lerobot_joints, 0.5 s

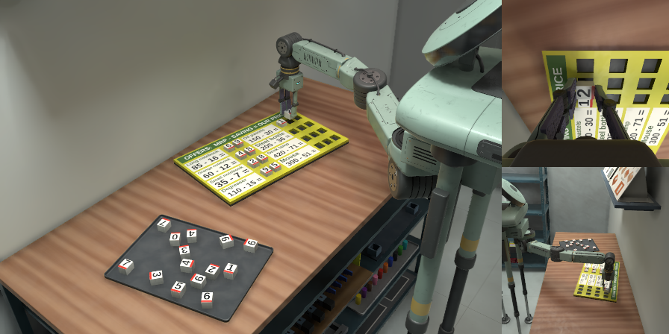R joints 46 100 -97 40 102 -93 93, 849 -313 65, 0 0 -100, -99 17 0, 30. Torso joints 612. Base. Camera -209 1060 1025, 55 -61 -57, -75 -65 -4
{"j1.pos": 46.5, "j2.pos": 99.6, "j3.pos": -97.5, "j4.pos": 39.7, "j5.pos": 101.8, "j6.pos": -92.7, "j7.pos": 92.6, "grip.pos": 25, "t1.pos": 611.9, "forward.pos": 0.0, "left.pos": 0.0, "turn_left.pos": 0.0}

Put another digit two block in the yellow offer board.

{"j1.pos": 46.7, "j2.pos": 99.1, "j3.pos": -97.4, "j4.pos": 40.3, "j5.pos": 101.5, "j6.pos": -92.2, "j7.pos": 92.9, "grip.pos": 21, "t1.pos": 611.9, "forward.pos": -0.2, "left.pos": -0.1, "turn_left.pos": 0.0}
